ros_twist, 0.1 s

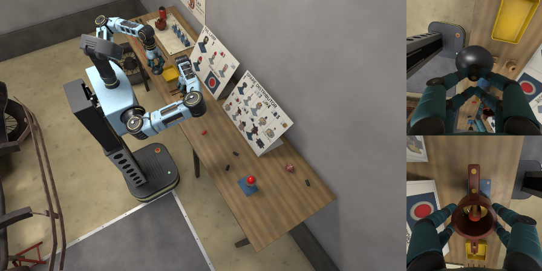R 440 2 169, 10 0 -99, -99 0 -10, 58, tips 19 -37 131, 19 37 131, -19 40 131, -19 -40 131. L 337 201 220, 3 -21 -98, 98 17 -1, 13, tips 19 14 130, 19 -15 130, -19 -4 128, -19 5 128. Base. Camera 63 -831 1219, 24 42 -87, 87 -50 0

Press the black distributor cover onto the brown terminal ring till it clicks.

right_twist: {linear: {x: 0.010, y: 0.001, z: -0.015}, angular: {x: 0.00, y: 0.00, z: 0.00}}
right_gripper: {position: 0.043}
right_thumb: {thumb_x: 0.000, thumb_y: 0.000, thumb_z: 0.000}
right_index: {index_x: 0.000, index_y: 0.000, index_z: 0.000}
right_middle: {middle_x: 0.000, middle_y: 0.000, middle_z: 0.000}
right_ring: {ring_x: 0.000, ring_y: 0.000, ring_z: 0.000}
left_twist: {linear: {x: 0.000, y: 0.000, z: 0.000}, angular: {x: 0.00, y: 0.00, z: 0.00}}
left_gripper: {position: 0.000}
left_thumb: {thumb_x: 0.000, thumb_y: 0.000, thumb_z: 0.000}
left_index: {index_x: 0.000, index_y: 0.000, index_z: 0.000}
left_middle: {middle_x: 0.000, middle_y: 0.000, middle_z: 0.000}
left_ring: {ring_x: 0.000, ring_y: 0.000, ring_z: 0.000}
cmd_vel: {linear: {x: 0.000, y: 0.000}, angular: {z: 0.00}}
